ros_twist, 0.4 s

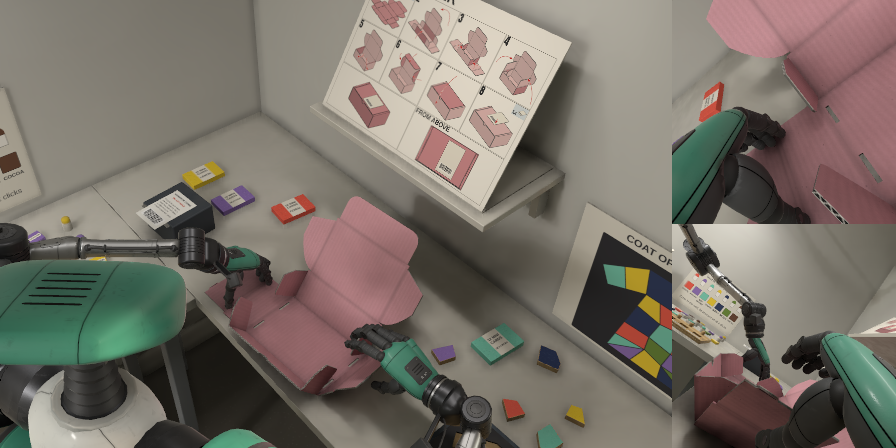R 470 -133 917, 10 77 -62, 7 62 78, 80, tips 15 1 124, 21 95 125, 4 97 125, -12 98 122, -27 96 107. L 547 212 816, 1 0 -100, -98 18 -1, 85, tips 11 3 125, 21 -99 126, 3 -95 125, -12 -99 122, -27 -99 105. Base. Camera -201 -534 1972, 60 42 -68, 57 -82 0

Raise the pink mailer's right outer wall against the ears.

right_twist: {linear: {x: -0.002, y: 0.004, z: -0.016}, angular: {x: -0.15, y: 0.01, z: 0.02}}
right_gripper: {position: 0.063}
right_thumb: {thumb_x: 0.000, thumb_y: 0.013, thumb_z: 0.000}
right_index: {index_x: 0.000, index_y: -0.021, index_z: 0.000}
right_middle: {middle_x: 0.000, middle_y: -0.016, middle_z: 0.000}
right_ring: {ring_x: 0.000, ring_y: -0.018, ring_z: 0.000}
right_little: {little_x: -0.001, little_y: -0.023, little_z: 0.007}
left_twist: {linear: {x: 0.000, y: 0.000, z: 0.000}, angular: {x: 0.00, y: 0.00, z: 0.00}}
left_gripper: {position: 0.087}
left_thumb: {thumb_x: 0.000, thumb_y: 0.000, thumb_z: 0.000}
left_index: {index_x: 0.000, index_y: 0.000, index_z: 0.000}
left_middle: {middle_x: 0.000, middle_y: 0.000, middle_z: 0.000}
left_ring: {ring_x: 0.000, ring_y: 0.000, ring_z: 0.000}
left_little: {little_x: 0.000, little_y: 0.000, little_z: 0.000}
cmd_vel: {linear: {x: 0.000, y: 0.000}, angular: {z: 0.000}}
